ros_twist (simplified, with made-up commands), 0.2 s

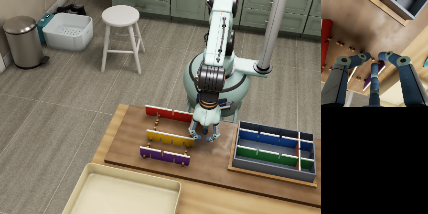R 520 28 120, -1 0 -100, 100 1 -1, 20, tips 0 -18 146, 16 9 147, -16 9 147. Base. Camera 1412 103 1085, -70 -18 -69, -26 97 1

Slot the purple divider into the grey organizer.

twist: {linear: {x: 0.114, y: -0.254, z: -0.001}, angular: {x: 0.00, y: 0.00, z: 0.00}}
gripper: {position: 0.021}
thumb: {thumb_x: 0.000, thumb_y: 0.000, thumb_z: 0.000}
index: {index_x: 0.000, index_y: 0.000, index_z: 0.000}
middle: {middle_x: 0.000, middle_y: 0.000, middle_z: 0.000}
cmd_vel: {linear: {x: 0.000, y: 0.000}, angular: {z: 0.00}}
